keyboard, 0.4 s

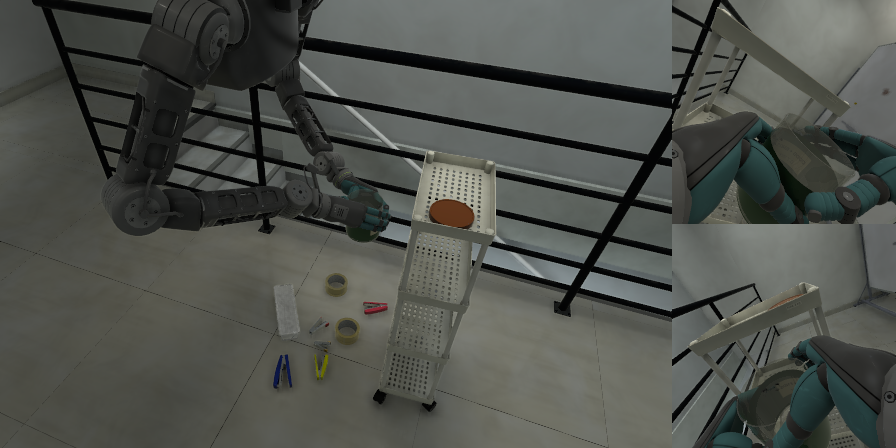R 101 725 899, 46 54 71, 84 0 -54, 96, tips 16 -22 117, 21 117 118, 4 117 119, -13 117 116. L 106 765 908, 0 36 -93, -100 5 2, 92, tips 13 10 123, 21 -101 126, 4 -93 126, -13 -96 122. Base. Camera 1491, 2 66 75, 100 -3 0

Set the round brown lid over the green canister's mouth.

R> d8 r62 w12 i1 q7 l6 thumb -1 0 0 L> x15 thumb 1 0 0 index -1 0 0
